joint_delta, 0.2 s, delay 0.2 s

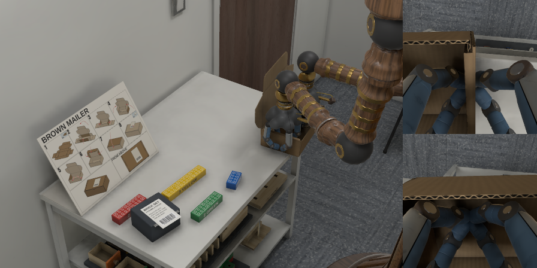R joints -13 10 -1 82 0 -91 -49, 596 -116 16, 0 -1 -100, 45 89 -1, 2, tips 0 -11 173, 11 0 173, 0 11 173, -11 0 173. L joints -37 6 17 89 -2 -94 -7, 546 61 28, 0 0 -100, -89 45 0, 13, tips 0 18 173, 14 -1 172, 1 -14 171, -17 2 172. Torso joints 549. Base. Camera -609 1475 1445, 60 -53 -60, -67 -75 -1

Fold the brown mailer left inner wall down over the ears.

R499498500491504512500498t500504499i493500496m500493496r508500495 L501497501508500495498487t500484489i477503484m497526480r525495483 B500500500
